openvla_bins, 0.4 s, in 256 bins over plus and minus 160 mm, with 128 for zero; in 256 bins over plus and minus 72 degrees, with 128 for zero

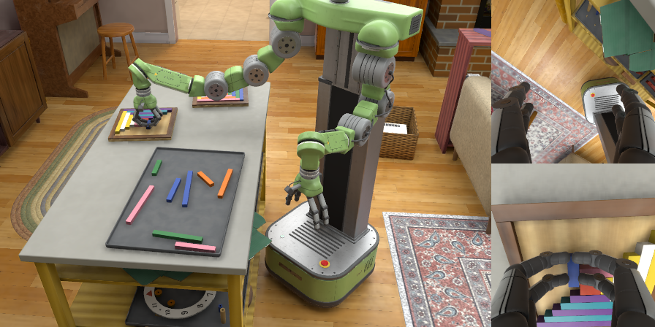R -414 -162 2047, 2 83 56, -100 1 1, 1, tips 18 -11 128, 18 6 127, -18 14 130, -18 -14 130. L 197 156 1554, 2 83 56, -55 -46 70, 126, tips 18 74 147, 18 -74 147, -18 -74 147, -18 74 147. Base. Camera 1848, -2 -82 -57

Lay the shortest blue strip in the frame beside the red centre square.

128 119 142 128 127 127 2 128 128 128 128 128 128 128 128 128 128 128 128 128 128 128 128 128 128 255 128 128 128 128 128 128 128 128 128 128 128 128 128 128 128
